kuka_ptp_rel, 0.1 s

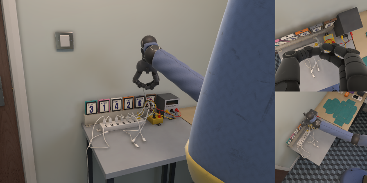R joints 27 18 2 86 23 -99 104, 888 -548 223, 23 -23 -94, -69 -72 0, 0, tips 0 -11 159, 15 11 161, -15 5 160. Torso joints 936. Base. Camera 48 349 602, 67 -67 -31, -70 -72 4

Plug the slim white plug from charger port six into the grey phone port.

PTP_REL {A1 0.57, A2 0.36, A3 -1.69, A4 -0.30, A5 1.40, A6 -1.23, A7 2.64}
